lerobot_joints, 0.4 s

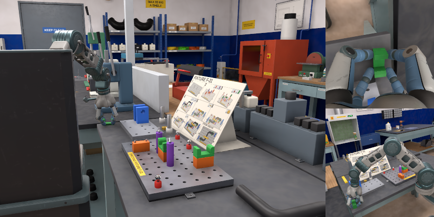R joints -10 42 38 91 -1 39 19, 646 -224 25, 19 -10 -98, 63 -75 20, 44, tips 0 -32 157, 32 0 157, 0 32 157, -32 0 157. Torso joints 582. Base. Camera -790 -143 401, 94 -25 -22, -26 -96 -1
{"j1.pos": -10.0, "j2.pos": 41.6, "j3.pos": 37.5, "j4.pos": 90.9, "j5.pos": -1.1, "j6.pos": 38.9, "j7.pos": 18.6, "grip.pos": 28, "thumb_x.pos": 0.0, "thumb_y.pos": -31.5, "thumb_z.pos": 157.0, "index_x.pos": 32.1, "index_y.pos": 0.0, "index_z.pos": 157.1, "middle_x.pos": 0.0, "middle_y.pos": 31.7, "middle_z.pos": 157.0, "ring_x.pos": -32.1, "ring_y.pos": 0.0, "ring_z.pos": 157.0, "t1.pos": 581.6, "forward.pos": 0.0, "left.pos": 0.0, "turn_left.pos": 0.0}

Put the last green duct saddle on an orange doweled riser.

{"j1.pos": -10.1, "j2.pos": 41.6, "j3.pos": 37.5, "j4.pos": 90.9, "j5.pos": -1.1, "j6.pos": 38.9, "j7.pos": 18.6, "grip.pos": 16, "thumb_x.pos": 0.0, "thumb_y.pos": -17.2, "thumb_z.pos": 151.5, "index_x.pos": 10.0, "index_y.pos": 0.0, "index_z.pos": 147.6, "middle_x.pos": 0.0, "middle_y.pos": 11.7, "middle_z.pos": 148.2, "ring_x.pos": -11.1, "ring_y.pos": 0.0, "ring_z.pos": 147.5, "t1.pos": 581.6, "forward.pos": -0.1, "left.pos": 0.0, "turn_left.pos": 0.0}
